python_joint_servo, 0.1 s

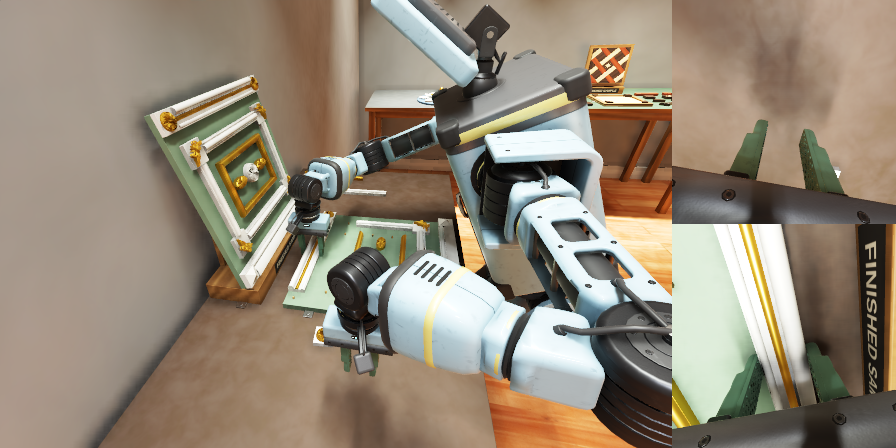R joints 91 -2 -75 71 62 -96 -23, 505 61 30, 0 -1 -100, 100 0 0, 45. L joints 109 101 -95 132 -96 82 -60, 300 453 97, 0 0 -100, 100 -1 0, 34. Torso joints 419. Base. Camera 244 796 623, 20 -81 -54, -98 -21 -5
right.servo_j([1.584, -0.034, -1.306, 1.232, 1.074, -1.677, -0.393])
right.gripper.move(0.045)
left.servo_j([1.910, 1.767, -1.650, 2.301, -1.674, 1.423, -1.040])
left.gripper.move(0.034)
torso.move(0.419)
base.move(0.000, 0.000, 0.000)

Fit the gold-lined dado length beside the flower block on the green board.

right.gripper.move(0.063)
